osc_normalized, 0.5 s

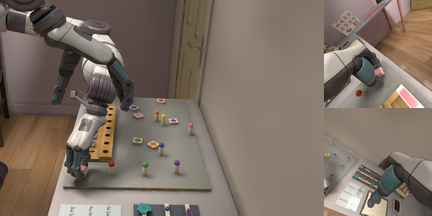R 616 -561 388, 0 0 -100, 100 0 0, 119, tips 21 -14 152, 30 130 154, 6 130 155. L 560 -337 46, 1 -1 -100, 32 95 0, 28, tips 22 -34 153, 33 -83 154, 9 -82 154. Base. Camera 691 -1271 722, 10 89 -44, 99 -7 8

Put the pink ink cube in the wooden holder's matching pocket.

[0.000, 0.000, 0.000, 0.000, 0.000, 0.000, -1.00, 0.000, 0.000, 0.000, 0.000, 0.000, 0.000, 0.000, 0.000, 0.000, 0.053, 0.536, 0.067, 0.004, 0.001, 0.414, 0.77, 0.000, 0.000, 0.000, 0.000, 0.000, 0.000, 0.000, 0.000, 0.000, 0.000, 0.000, 0.000]
